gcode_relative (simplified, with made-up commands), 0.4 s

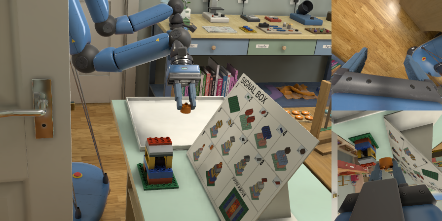R 536 -434 165, 14 -72 -68, 98 19 0, 31. L 521 342 81, 14 0 -99, -68 -73 -10, 94. Base. Camera 470 -1627 673, 0 91 -41, 100 3 7

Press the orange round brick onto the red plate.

T1 G91 G1 X-52.1 Y-98.8 Z4.3 A0.2 B-0.1 C-18.9 S0.3
